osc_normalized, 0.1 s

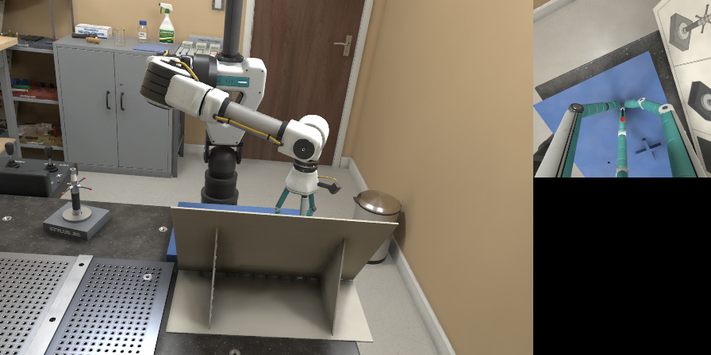R 536 148 34, 0 0 -100, 51 -86 0, 9, tips 0 -10 200, 10 6 200, -10 6 200. Base. Camera 1461 -139 680, -87 19 -45, 15 98 11

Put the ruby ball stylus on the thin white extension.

[0.007, 0.001, 0.019, 0.000, 0.000, 0.000, 1.00, 0.000, 0.018, -0.002, -0.025, -0.014, -0.008, 0.020, -0.013, -0.008, 0.000, 0.000, 0.000]
